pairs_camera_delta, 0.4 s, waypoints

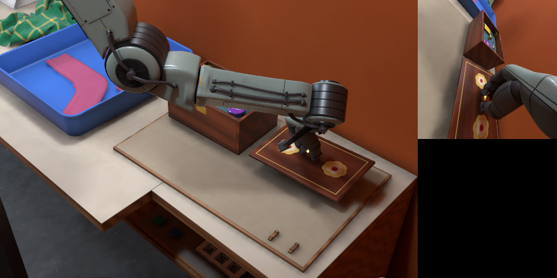R 227 25 1236, 33 66 68, -32 -60 74, 14, tips 20 39 148, 31 72 150, 7 72 149, -13 50 68. Camera 891, 0 -77 -64

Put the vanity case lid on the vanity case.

position x=+1 y=-1 z=-1 rotation rx=+0.1 ry=+0.0 rz=-0.1 grip=-14 thumb thumb_x=+2 thumb_y=+25 thumb_z=-9 index index_x=-3 index_y=-14 index_z=-5 middle middle_x=+0 middle_y=-12 middle_z=-5 ring ring_x=+0 ring_y=+2 ring_z=+0
